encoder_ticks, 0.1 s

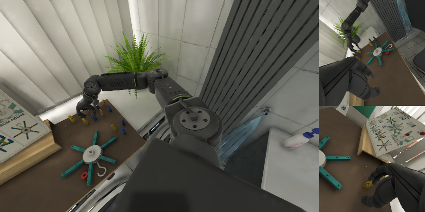R joints 73 51 -78 83 90 -51 -17, 604 -223 122, 0 1 -100, 71 70 1, 37, tips 13 15 104, 20 64 105, 5 64 105, -8 34 56, -18 33 50. L joints 106 53 -111 87 135 -65 -69, 523 216 205, 0 0 -100, 0 100 0, 14, tips 12 -21 104, 12 -58 105, 6 -36 62, -8 -34 55, -18 -33 50. Torso joints 804. Base. Head -63 47. Camera 91 -74 584, 32 -61 -73, -89 -46 0
2883,2624,1156,2996,3074,1464,1860,37,13,15,104,20,64,105,5,64,105,-8,34,56,-18,33,50,3249,2656,781,3038,3579,1312,1262,14,12,-21,104,12,-58,105,6,-36,62,-8,-34,55,-18,-33,50,804,0,0,2048,1336,2577

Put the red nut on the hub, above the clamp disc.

2885,2620,1155,2995,3071,1463,1863,37,13,14,104,20,65,105,5,64,105,-8,34,56,-18,33,51,3247,2658,781,3034,3580,1310,1258,13,12,-21,104,12,-58,105,6,-36,63,-8,-34,54,-18,-33,50,804,-12,-46,2049,1336,2577
